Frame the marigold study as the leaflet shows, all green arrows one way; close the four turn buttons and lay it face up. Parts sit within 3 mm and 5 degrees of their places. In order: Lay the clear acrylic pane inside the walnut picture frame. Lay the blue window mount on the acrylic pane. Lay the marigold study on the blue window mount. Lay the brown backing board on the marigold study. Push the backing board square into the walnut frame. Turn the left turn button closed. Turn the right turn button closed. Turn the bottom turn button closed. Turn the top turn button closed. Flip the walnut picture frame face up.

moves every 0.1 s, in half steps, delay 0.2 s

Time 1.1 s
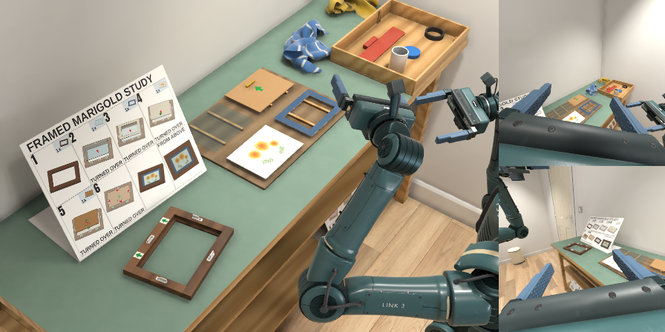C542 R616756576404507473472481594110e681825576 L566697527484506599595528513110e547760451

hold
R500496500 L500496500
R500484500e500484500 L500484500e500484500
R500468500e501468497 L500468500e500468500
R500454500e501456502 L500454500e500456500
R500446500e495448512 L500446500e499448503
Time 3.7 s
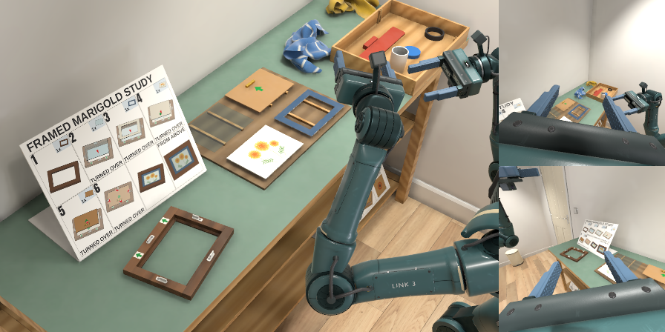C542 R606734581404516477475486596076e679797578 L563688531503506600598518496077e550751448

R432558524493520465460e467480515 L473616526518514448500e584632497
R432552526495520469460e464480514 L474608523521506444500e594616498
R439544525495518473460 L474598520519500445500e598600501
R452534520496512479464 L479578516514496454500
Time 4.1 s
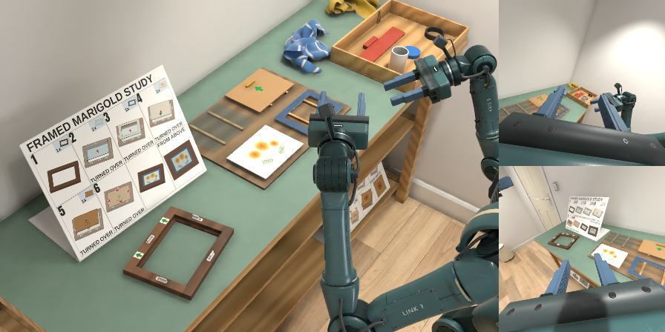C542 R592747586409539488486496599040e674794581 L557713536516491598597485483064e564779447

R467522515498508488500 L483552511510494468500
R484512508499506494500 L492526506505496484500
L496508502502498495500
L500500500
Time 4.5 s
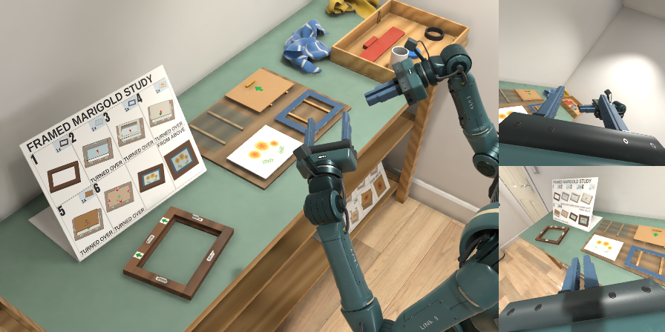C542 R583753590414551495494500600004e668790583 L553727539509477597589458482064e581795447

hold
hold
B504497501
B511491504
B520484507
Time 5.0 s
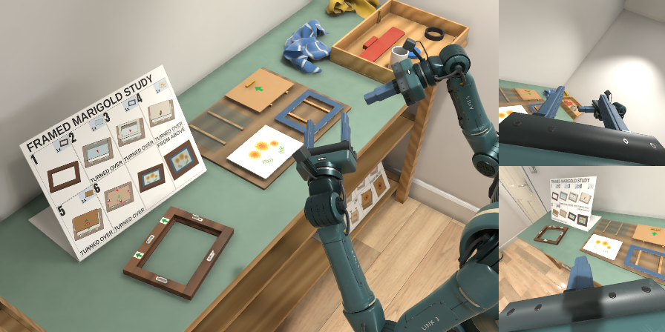C542 R583753590414551495495500600000e668790583 L553728539508477597589457482064e582796447

B528479509
B534474511
B539470513
B543467515
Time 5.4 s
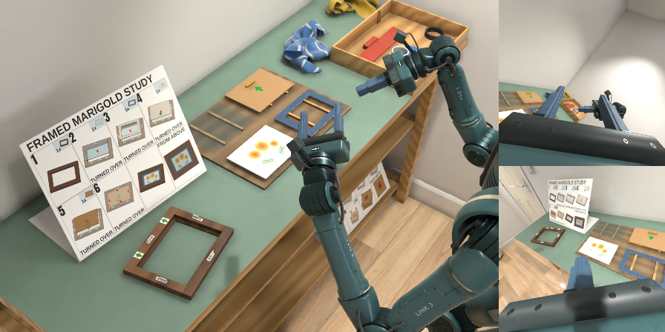C542 R578753600414551494492500600000e664790592 L549727548506477597589457484064e581796455

B545465515
B545465515
B545466515
B542468515
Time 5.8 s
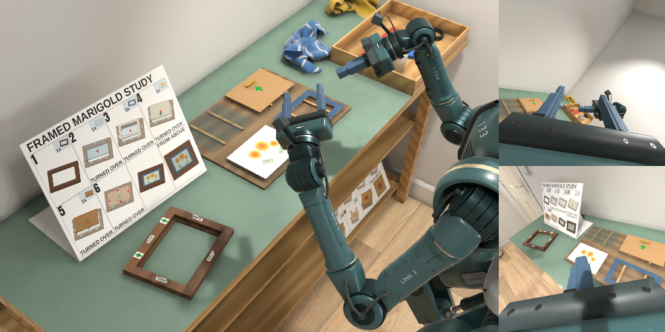C542 R567753618415551490488500599000e654790613 L541728565502477597590457488064e576796473

B538471513
B531476511
B525481508
B517487506
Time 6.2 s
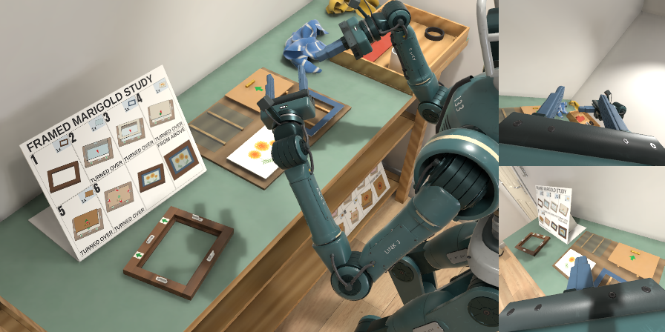C542 R556753635415551486484500599000e643790635 L532728581498477597590457492064e571796491

B509493503
hold
hold
hold
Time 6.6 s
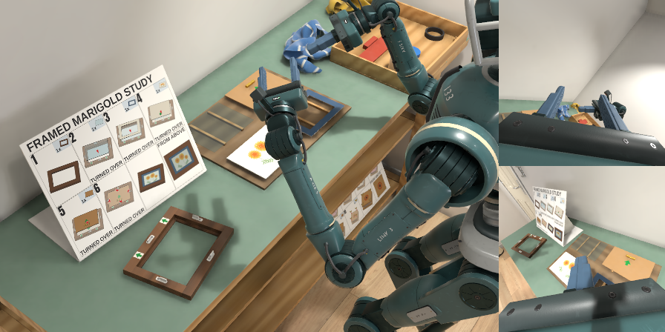C542 R552753641415551485482500598000e637790644 L528728587496477597590457493064e569796499

hold
hold
Le494494483
Le483480455
Le476470436
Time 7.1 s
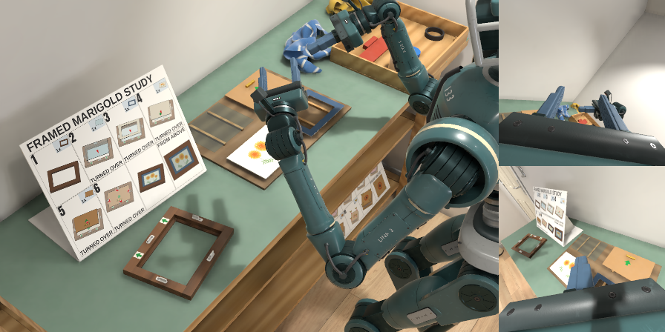C542 R552753641415551485482500598000e637790644 L529728587496477597590457493064e569796499

Le474464435
Le475460439
Le476456443
Le478454448
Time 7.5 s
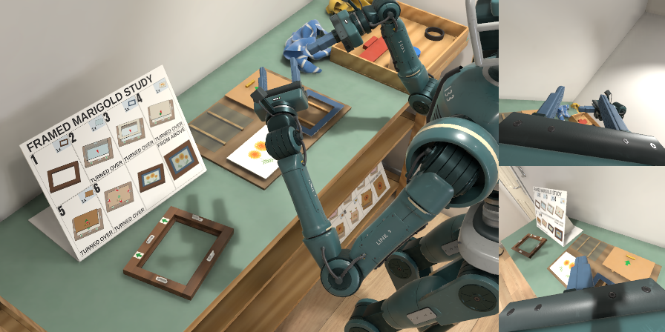C542 R552753641415551485482500598000e637790644 L529728587496477597590457493064e564791487

Le480454452
Le482454458
R494504502499502498500 L500502500504498499500e489470472
R483518511500504494500 L496504500514494491500e511508494
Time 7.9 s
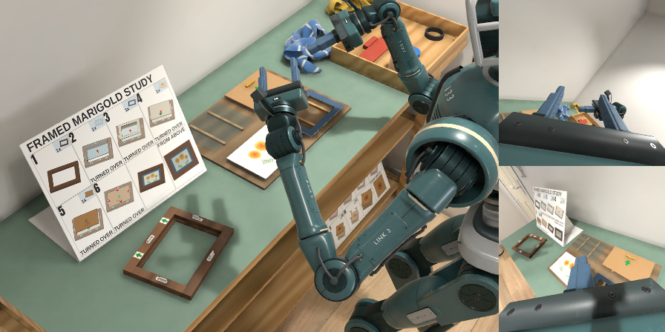C542 R552753641415551485482500598000e637790644 L529727587496477597590457493064e559781476

R465536520500508489500 L492508501527488481500
R442556533499514481500 L487512500544480469500
R427570538499518475500 L483516500554472461500
R421578540499520475500e458478490 L478520498555468454500
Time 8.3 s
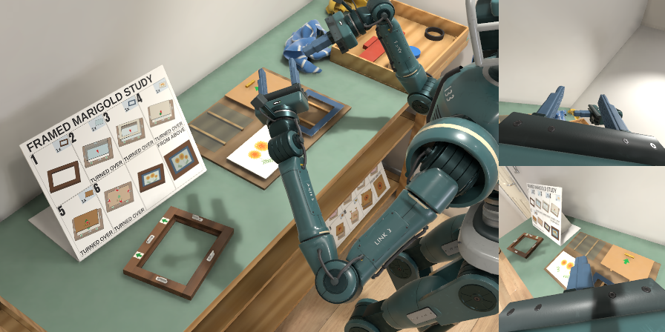C542 R548757643417554487486501599000e636789644 L528728587490467594587452493064e561781474

R420584537501522474500e460470500 L477526496552466451500
R417588529501524474500e463452522 L475538496546466446500
R416592527503526473500e459436533 L473558502538468441500
R422592521502524476500e452434520 L464594513517476438500
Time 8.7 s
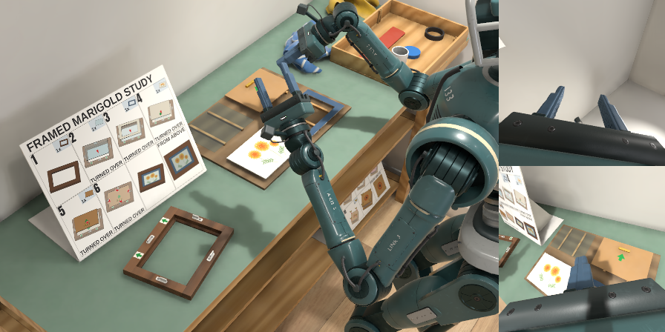C542 R532773651428569497500503600000e628784644 L523733586456444570570430487064e582802492

R430584511501522480500e447438501 L458626524498486437500
R448560503502514489500e461460487 L454638532485494437500
R468538499e475476490 L455640540481496439500
R484520497e491488499 L456636548474500441500
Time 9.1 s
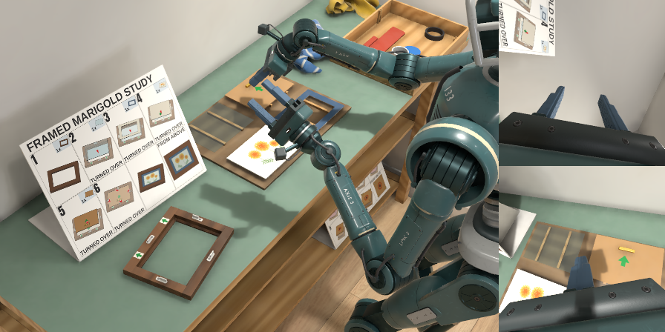C542 R515792656442581509517501599000e618771647 L516751589423462552535408485064e593807503

R493508498e497492503 L456626555471504445500
R497504499 L456614559466506449500
L461596562468510454500
L471564549475510467500
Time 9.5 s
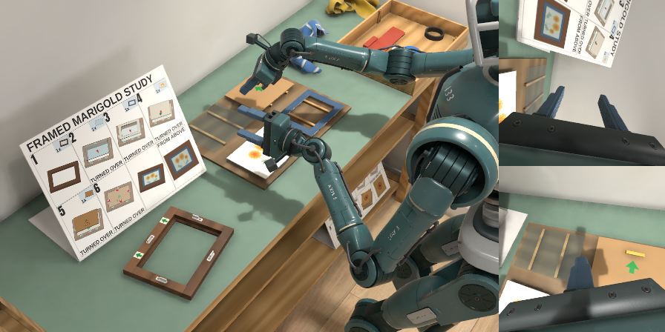C542 R510798655444582512520500598000e615767646 L505784601417513554488401506064e579802508

L480538533483508478500
L490518519491504488500
L495508510
L500502504499500498500
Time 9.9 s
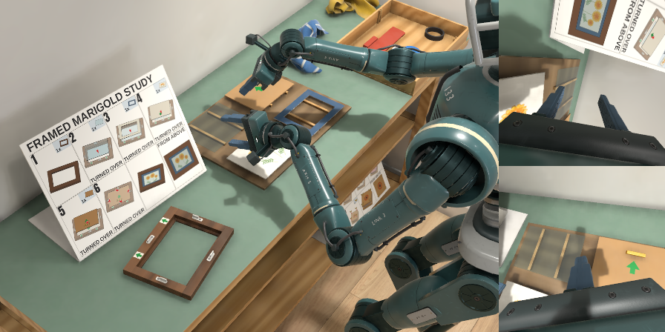C542 R510798655444582512520500598000e615767646 L500796609425538554469407522064e571797514

hold
hold
hold
hold
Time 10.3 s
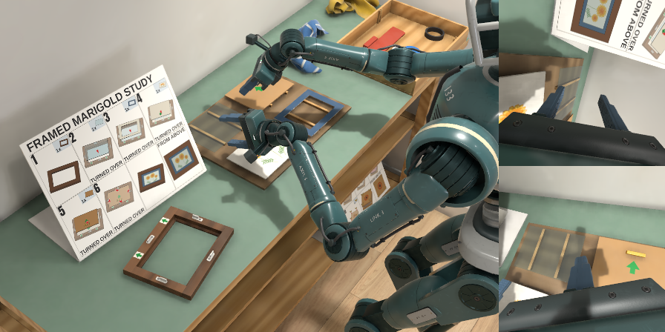C542 R510798655444582512520500598000e615767646 L499797611426541554467409524064e570797515

R485528493 L494506500
R470556488 L488514502
R467566487500502500500 L484518504
R475556490 L485514506
R485540495e485492484 L487512505
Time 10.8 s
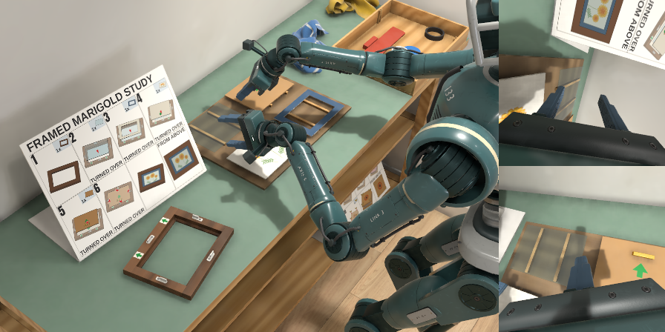C542 R507804654444582511520500598000e613767643 L498798611426540554467409524064e569796516

R495524498e493494498 L487510505
R500514500 L488508507
R500512500 L488508509
L487508511
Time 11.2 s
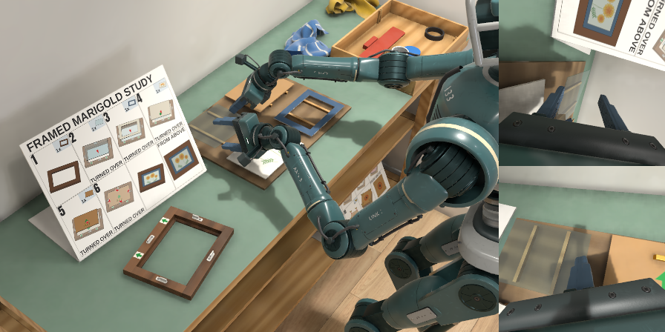C542 R504813653444582512520500598000e609765639 L495801612426540554467408524064e569796517

L483510513
L482510513
L482512513
L485508510
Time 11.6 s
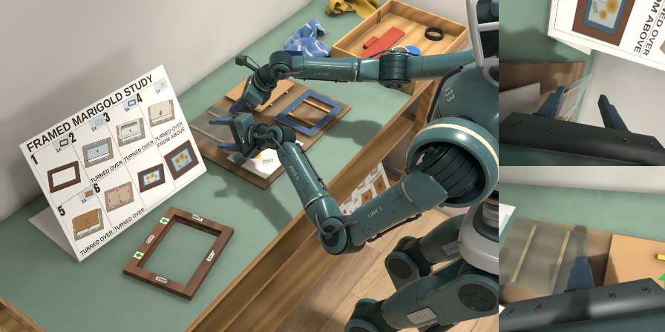C542 R504813653443581512520500598000e609765639 L491802615426540554467408524064e567794520

L491506505
R501498502 L497504503
R503484501 L499502503500500500460
R512460508 L500498500500500500460
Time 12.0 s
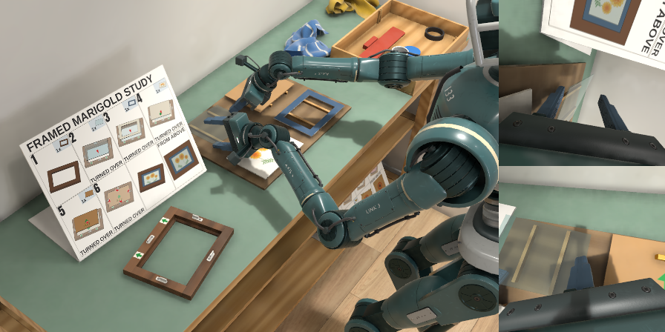C542 R504813653443581512520500598000e609765639 L489804616426540554467408524064e566793522

R522440513 L502496499500500500460
R523446517 L501494497500500500460
R519462512 L503492497500500500460
R511480507 L503490497500500500467
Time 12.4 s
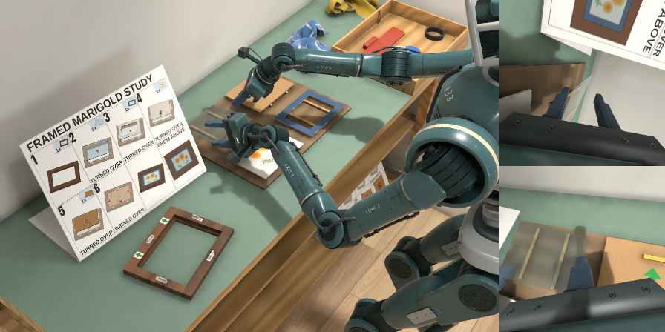C542 R506806654444582512521500598000e612765643 L489804617426540554467408524042e566793522

L503490497
L502492499
L502496499
hold
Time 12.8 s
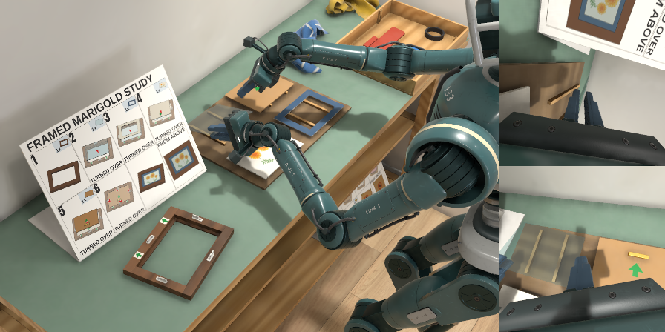C542 R509801656444582512521500598000e614765647 L489802616426540554468408524007e566793521

hold
hold
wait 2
L512490487
L528478472504498499500
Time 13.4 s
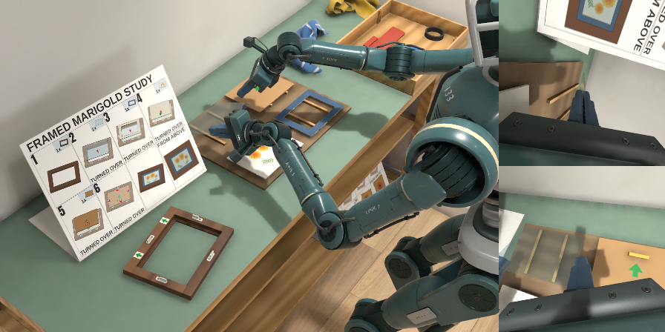C542 R509801656444582512521500598000e614765647 L490801616426540554467409524001e566793521

L543466460515490488500
L549460454528480479500
L546460453540470470500e561534496
L542466452548466463500e571534512
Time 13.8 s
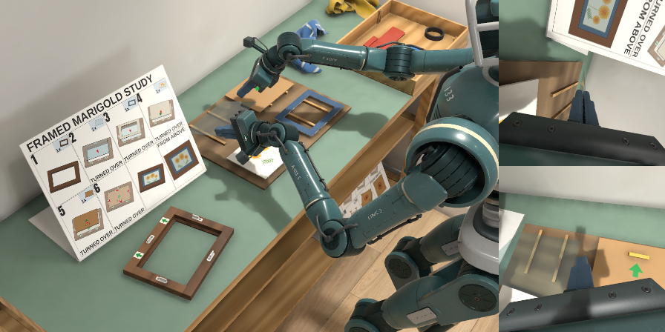C542 R509801656444582512521500598000e614765647 L495797611426541554464409519001e569796517

L539468456552464461500
L536470452552462463500
L532472449552460463500
L531474446552460463500
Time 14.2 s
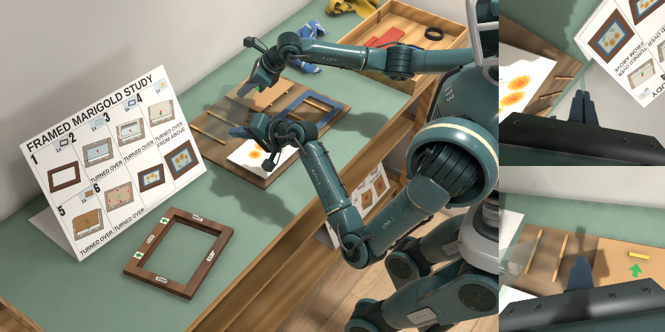C542 R509801656444582512521500598000e614765647 L505790601425543550442421480001e582803517

L528478443553460465500e551510511
L524480440554460467500e533508492
L517484438554460467500e518508478
L512488436554460467500e516506479
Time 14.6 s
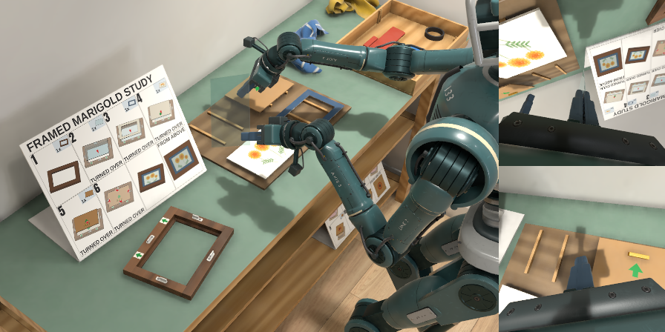C542 R509801656444582512521500598000e614765647 L511784589423545545437454437001e596806522

L507492433555460469500e518506478
L501494434553460470500e516504481
L496498431553460470500e519504489
L490500433553458471500e519502493
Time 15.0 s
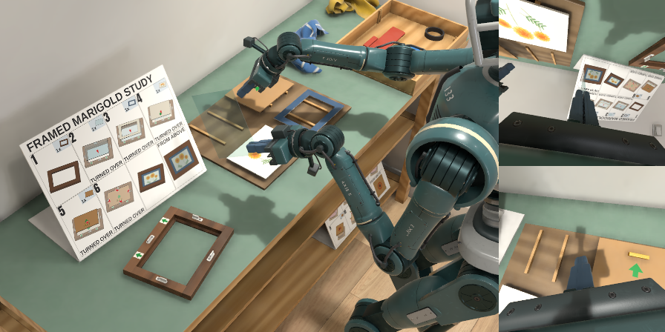C542 R509801656444582512521500598000e614765647 L514782575421546541453499412001e600808517

L484506435554458473500e512502493
L477508438554458473500e502502489
L469510441555458475500e494502489
L463512446553458476500e494500500
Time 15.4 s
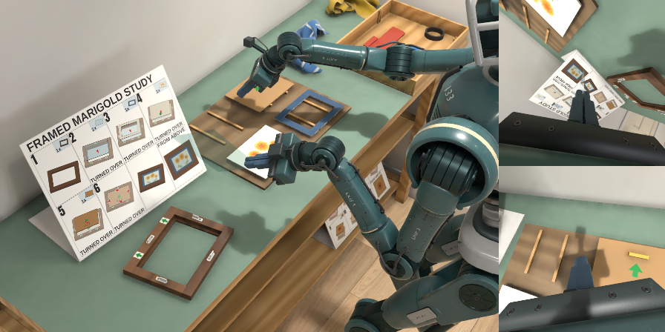C542 R509801656444582512521500598000e614765647 L512782561420549536486542411001e604808515

L459514449553458476500e492498507
L459514449554458478500e487498505
L458514445551460481500e482498492
L457514443545464483500e482498496
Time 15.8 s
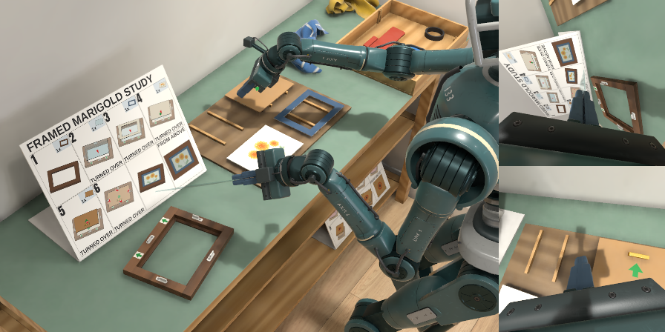C542 R509801656444582512521500598000e614765647 L505785549420551531522574436001e602808515

L462512450528476489500
L471508464511490496500
L483504478
L493502488
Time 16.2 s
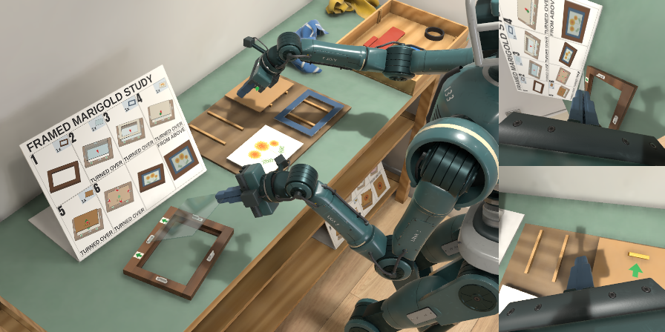C542 R509801656444582512521500598000e614765647 L496788538419552527544585469001e598808514

L499502496
hold
hold
hold
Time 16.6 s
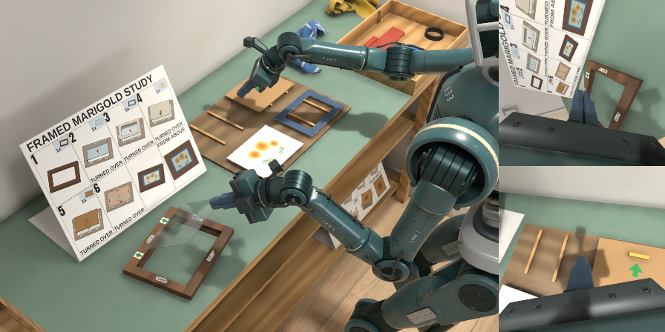C542 R509801656444582512521500598000e614765647 L494788535419552527544585470001e597808513

hold
L488516496
L476532494502500499500
L481540494
L493536498
L498532501
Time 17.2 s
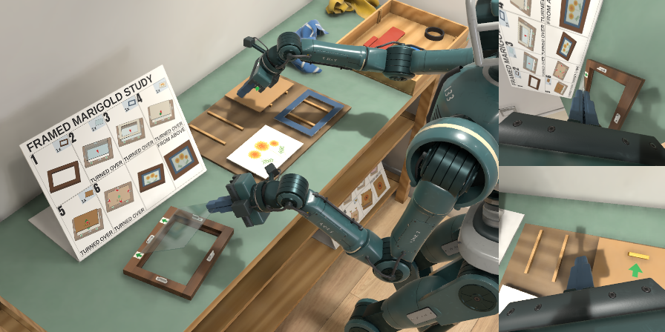C542 R509801656444582512521500598000e614765647 L491792534419552527545585471001e597808512

L499526503
L500516504
L500506506
L504502509
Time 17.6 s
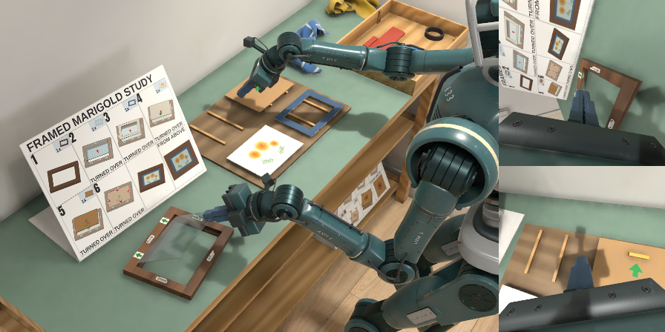C542 R509801656444582512521500598000e614765647 L490799534419552527545585471001e600808512

L505500513
L504498509502500499500
L501500502506502498500
L496502495509502496500
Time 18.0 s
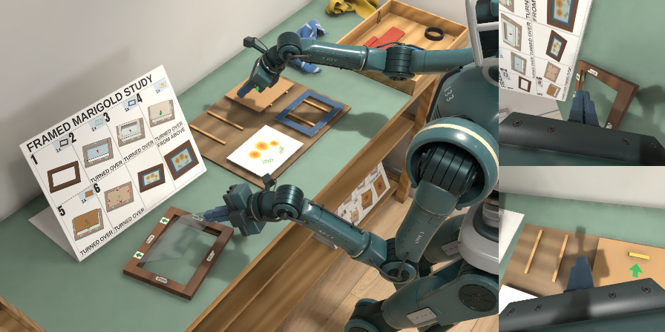C542 R509801656444582512521500598000e614765647 L490800536419552527545585471001e601808513

L495504491512502493500
L492504495511500496500
L489504498506500498500
L490504502
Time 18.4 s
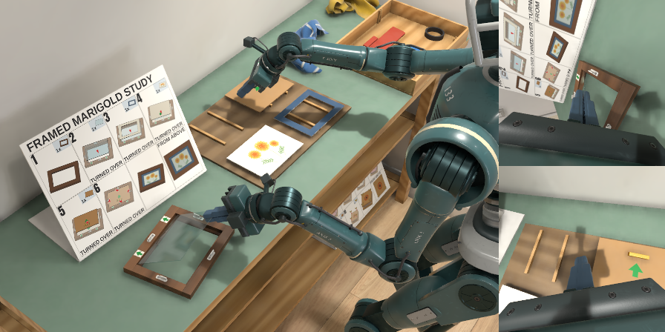C542 R509801656444582512521500598000e614765647 L490800535421553531547585476001e599808512

L494504500502500499533
hold
hold
hold
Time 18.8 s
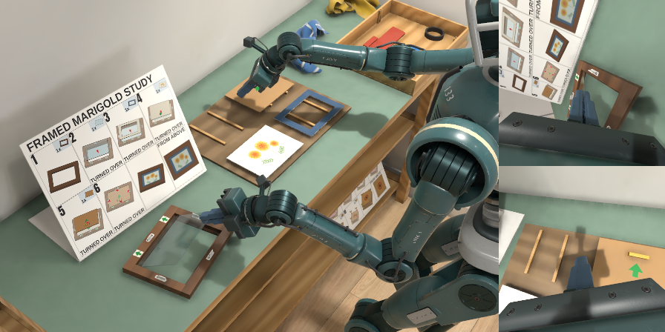C542 R509801656444582512521500598000e614765647 L488801535422553533548585479005e598808512

hold
hold
L500504500497500499500
L500516500493500486500
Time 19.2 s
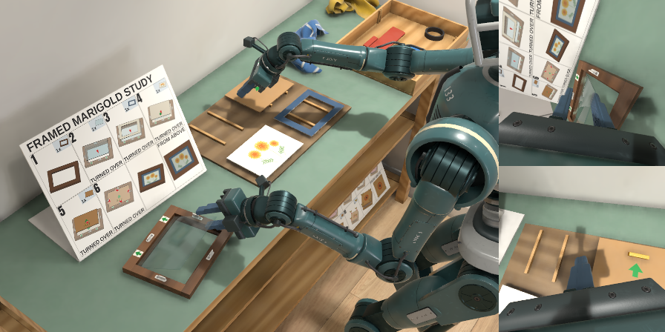C542 R509801656444582512521500598000e614765647 L488801535422552533548585479034e598808512

L500526500488500473500
L502528499485500467500
L504526499485500465500
L507518497485500467500
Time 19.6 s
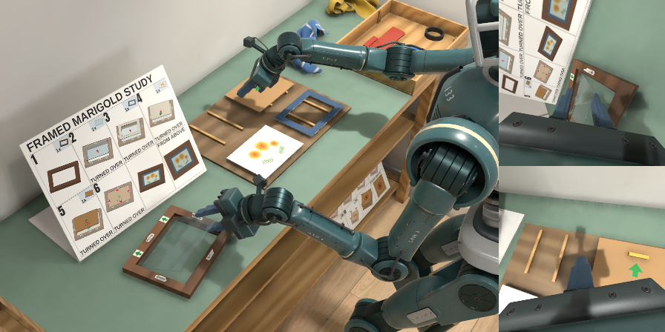C542 R509801656444582512521500598000e614765647 L488804535427561531556579475034e594807513

L509512496487500471500
L512504493493500481500e476492494
L516500492497500493500
L522500490
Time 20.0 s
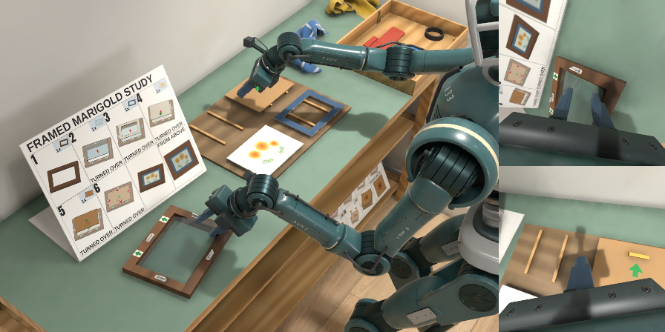C542 R509801656444582512521500598000e614765647 L489809535444580523573560467034e584804514

L521500492
L502500499
L482500509
L476504511
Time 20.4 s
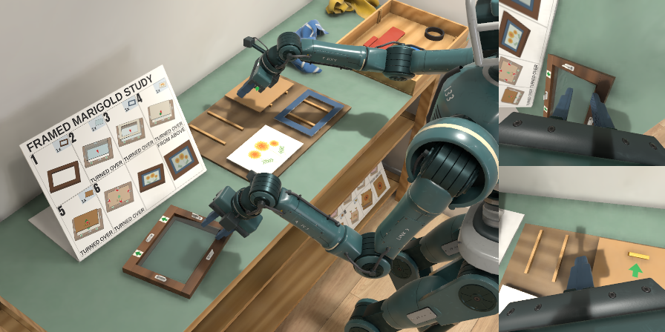C542 R509801656444582512521500598000e614765647 L493809533447582522575558467034e586805513

L483510506
L491514504
L494512502
L499492503
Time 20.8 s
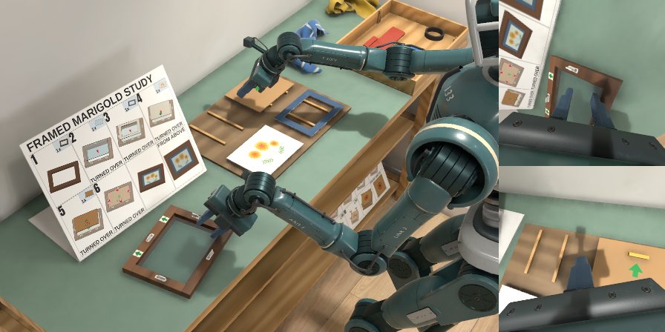C542 R509801656444582512521500598000e614765647 L490810535447582522575558467034e583804514

L506468500501500502500
L526444495504500511500
L546434491510500520500
L563436491512500526500
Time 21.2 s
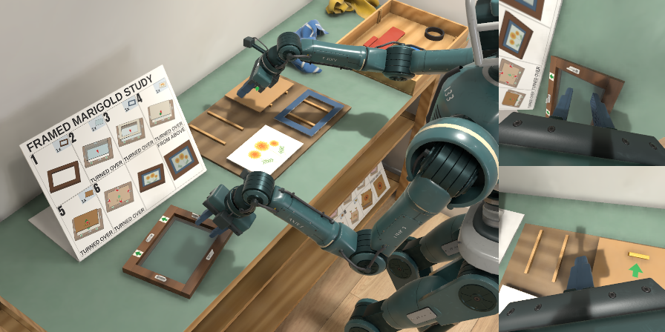C542 R509801656444582512521500598000e614765647 L490808535446581522574558467034e583803514

L566446494511500524500
L555462499510500520500
L538478499507500514500
L519492499503500507500
